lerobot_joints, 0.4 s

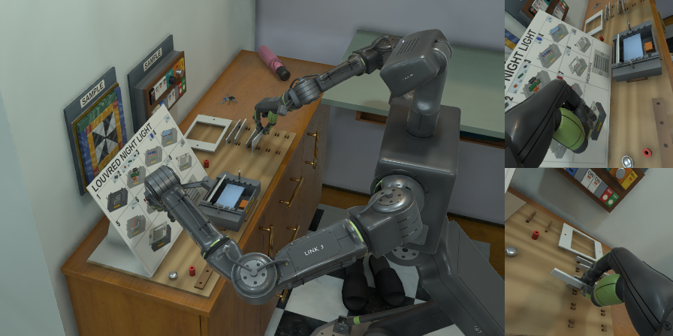R joints 95 74 -106 125 38 -66 81, 479 -329 109, 16 -4 -99, 95 -27 17, 0, tips 14 40 124, 24 52 126, 7 54 125, -10 43 56, -22 42 51. L joints 69 38 -52 78 87 -77 -31, 573 175 144, 0 0 -100, -46 89 0, 0, tips 21 -44 80, 18 -46 124, 6 -44 74, -10 -40 66, -23 -39 60. Torso joints 355. Base. Camera 60 1225 1181, 22 -76 -61, -96 -29 2
{"right_j1.pos": 95.1, "right_j2.pos": 73.9, "right_j3.pos": -105.9, "right_j4.pos": 124.7, "right_j5.pos": 38.0, "right_j6.pos": -66.3, "right_j7.pos": 81.3, "right_grip.pos": 0, "right_thumb_x.pos": 14.5, "right_thumb_y.pos": 39.7, "right_thumb_z.pos": 124.2, "right_index_x.pos": 23.5, "right_index_y.pos": 52.3, "right_index_z.pos": 126.1, "right_middle_x.pos": 7.0, "right_middle_y.pos": 53.6, "right_middle_z.pos": 125.1, "right_ring_x.pos": -10.5, "right_ring_y.pos": 42.5, "right_ring_z.pos": 55.9, "right_little_x.pos": -22.1, "right_little_y.pos": 42.0, "right_little_z.pos": 51.1, "left_j1.pos": 68.8, "left_j2.pos": 38.0, "left_j3.pos": -52.2, "left_j4.pos": 77.9, "left_j5.pos": 86.9, "left_j6.pos": -77.2, "left_j7.pos": -31.1, "left_grip.pos": 0, "left_thumb_x.pos": 20.8, "left_thumb_y.pos": -44.0, "left_thumb_z.pos": 80.2, "left_index_x.pos": 17.7, "left_index_y.pos": -45.6, "left_index_z.pos": 123.7, "left_middle_x.pos": 6.0, "left_middle_y.pos": -43.8, "left_middle_z.pos": 74.4, "left_ring_x.pos": -10.0, "left_ring_y.pos": -40.1, "left_ring_z.pos": 66.3, "left_little_x.pos": -22.5, "left_little_y.pos": -38.6, "left_little_z.pos": 60.0, "t1.pos": 355.4, "forward.pos": 0.0, "left.pos": 0.0, "turn_left.pos": 0.0}

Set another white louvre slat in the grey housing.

{"right_j1.pos": 93.6, "right_j2.pos": 56.4, "right_j3.pos": -107.2, "right_j4.pos": 126.1, "right_j5.pos": 26.1, "right_j6.pos": -76.8, "right_j7.pos": 96.7, "right_grip.pos": 0, "right_thumb_x.pos": 17.7, "right_thumb_y.pos": 61.2, "right_thumb_z.pos": 114.7, "right_index_x.pos": 20.6, "right_index_y.pos": 40.2, "right_index_z.pos": 121.2, "right_middle_x.pos": 5.5, "right_middle_y.pos": 42.8, "right_middle_z.pos": 119.5, "right_ring_x.pos": -10.7, "right_ring_y.pos": 42.8, "right_ring_z.pos": 55.5, "right_little_x.pos": -21.4, "right_little_y.pos": 41.2, "right_little_z.pos": 51.0, "left_j1.pos": 68.8, "left_j2.pos": 38.1, "left_j3.pos": -52.2, "left_j4.pos": 78.1, "left_j5.pos": 86.9, "left_j6.pos": -77.2, "left_j7.pos": -31.1, "left_grip.pos": 0, "left_thumb_x.pos": 21.5, "left_thumb_y.pos": -44.5, "left_thumb_z.pos": 80.1, "left_index_x.pos": 17.4, "left_index_y.pos": -47.8, "left_index_z.pos": 124.2, "left_middle_x.pos": 5.9, "left_middle_y.pos": -43.2, "left_middle_z.pos": 74.8, "left_ring_x.pos": -10.2, "left_ring_y.pos": -40.3, "left_ring_z.pos": 66.4, "left_little_x.pos": -22.5, "left_little_y.pos": -38.6, "left_little_z.pos": 59.9, "t1.pos": 355.6, "forward.pos": 0.1, "left.pos": 0.0, "turn_left.pos": 0.0}
